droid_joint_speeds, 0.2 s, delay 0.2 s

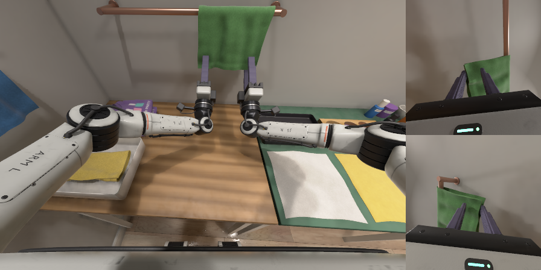R joints 72 32 -102 84 -52 -76 35, 705 -182 1044, 89 -5 45, 45 -3 -89, 44. L joints 77 2 -114 63 -39 -80 38, 716 -10 1044, 89 -5 46, -46 2 89, 44. Torso joints 316. Base. Head 0 50. Camera 147 0 1281, 64 0 -77, 0 -100 0

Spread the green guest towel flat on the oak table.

[0.00, 0.00, 0.00, 0.00, 0.00, 0.00, 0.00, 0.72, 0.00, 0.00, 0.00, 0.00, 0.00, 0.00, 0.00, 0.71, 0.000, 0.000, 0.000, 0.00, 0.00, 0.00]
